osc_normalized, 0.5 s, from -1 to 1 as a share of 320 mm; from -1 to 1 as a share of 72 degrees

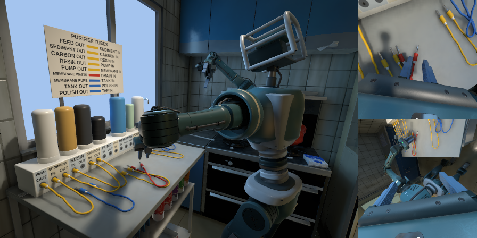R 451 -70 438, -32 65 -69, 35 -60 -72, 110. L 408 380 67, 48 -13 -87, -24 -97 1, 26. Base. Camera -293 778 431, 74 -64 -22, -65 -76 4

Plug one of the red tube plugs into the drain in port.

[0.000, 0.000, 0.000, 0.000, 0.000, 0.000, -1.00, 0.016, 0.003, -0.041, 0.000, -0.004, -0.001, 0.52, 0.000, 0.000, 0.000]
